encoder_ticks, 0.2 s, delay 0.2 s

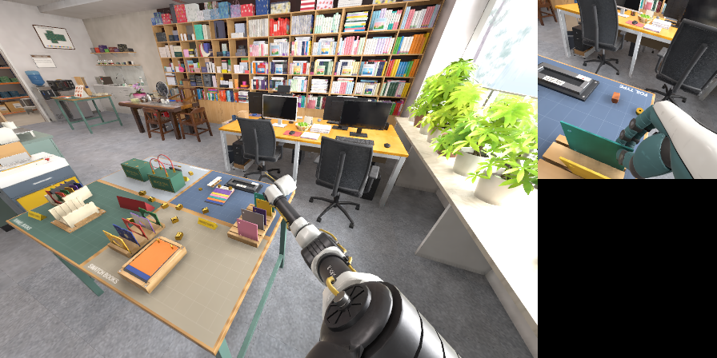R joints 28 39 64 16 -58 65, 554 -610 122, 39 17 -91, 36 -93 -2, 0, tips 15 38 124, 23 52 126, 7 53 125, -10 40 63, -21 39 57. Torso joints 428. Base. Head -46 32. Camera 56 -70 712, 59 -60 -54, -72 -70 0
2371,2490,2771,2227,1392,2793,0,15,38,124,23,52,126,7,53,125,-10,40,63,-21,39,57,428,0,0,2048,1527,2416

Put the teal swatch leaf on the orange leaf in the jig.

2374,2505,2804,2238,1356,2795,0,15,43,123,23,49,125,7,51,125,-10,41,61,-21,40,56,428,0,0,2048,1529,2416
